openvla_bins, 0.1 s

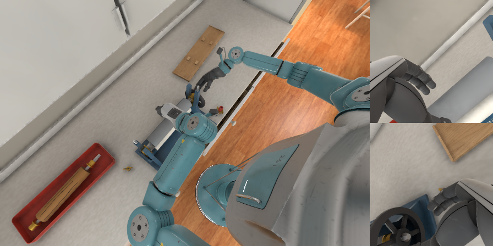R 76 -156 826, -51 84 -21, -46 -6 88, 64, tips 15 7 125, 21 85 126, 4 86 126. L -53 -17 662, -14 24 96, 76 65 -5, 55, tips 15 -11 125, 21 -82 126, 4 -81 126. Base. Camera 801, 1 -35 -93

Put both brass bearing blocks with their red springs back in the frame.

130 128 128 138 122 121 122 128 130 128 128 125 128 128 125 128 129 131 122 127 131 133 128 129 122 128 128 130 128 128 129 127 128 128 128
